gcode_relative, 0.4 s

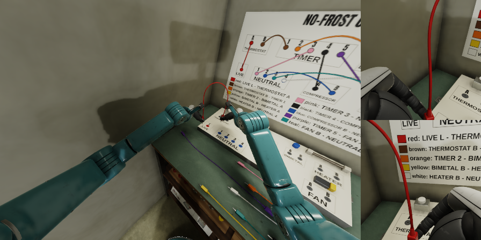R 628 -166 129, 48 50 -72, 70 -71 -2, 0, tips 16 37 124, 15 59 127, 7 45 64. L 628 -57 113, 16 -68 -72, -96 -27 4, 1, tips 15 -36 124, 16 -59 125, 7 -45 64. Base. Camera 147 8 525, 74 7 -66, 10 -100 0

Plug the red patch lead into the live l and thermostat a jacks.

T1 G91 G1 X67.3 Y-13.5 Z-26.2
T1 M100 (thumb) 0.9 2.5 -2.1
T1 M100 (index) 1.0 -4.2 -2.1
T2 G91 G1 X17.9 Y-21.5 Z-19.8 A0.3 B0.3 C7.2 S0.1
T2 M100 (thumb) -0.7 -1.9 -0.5
T2 M100 (index) 0.7 2.6 -1.7
T2 M100 (middle) 0.0 0.0 -1.1
